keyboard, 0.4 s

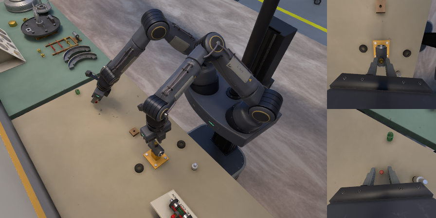R -341 910 783, -52 85 10, 19 0 98, 36. L -11 808 462, 0 100 0, 83 0 56, 22. Base. Camera 946, 2 79 62, 100 -2 0

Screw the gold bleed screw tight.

L> x14
